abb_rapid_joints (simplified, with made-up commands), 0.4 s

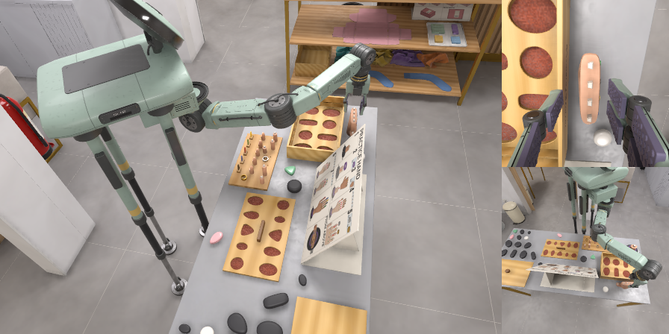R joints 51 105 -85 63 -78 101 -42, 824 -194 133, 0 1 -100, 83 -56 -1, 50. Torso joints 614. Base. Camera 77 -1115 1125, 19 63 -75, 91 -39 -10
MoveAbsJ [50.5,104.6,-85.4,62.5,-78.3,100.7,-42.0], v10, fine, tool0;
g_MoveTo 49.6;
Set_torso [613.8];
Set_base [0.0,0.0,0.0];

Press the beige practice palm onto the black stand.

MoveAbsJ [50.0,104.5,-85.8,61.6,-79.0,100.2,-42.6], v20, fine, tool0;
Set_base [-0.2,0.0,0.0];
